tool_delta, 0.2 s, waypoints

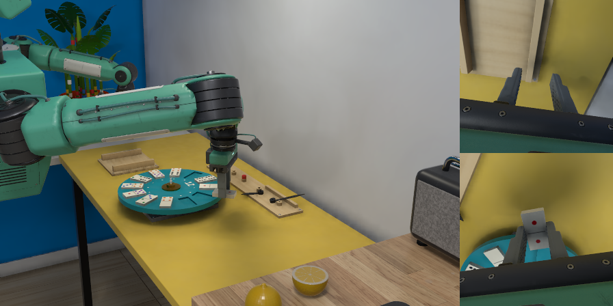R -15 623 1461, 1 100 1, -26 1 -97, 29. L -348 617 1941, 0 100 0, -46 0 89, 42. Base. Camera 1461, 0 33 94, 100 0 0

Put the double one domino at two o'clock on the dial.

R435472510500500532487 L500500500500500501500 B500500500
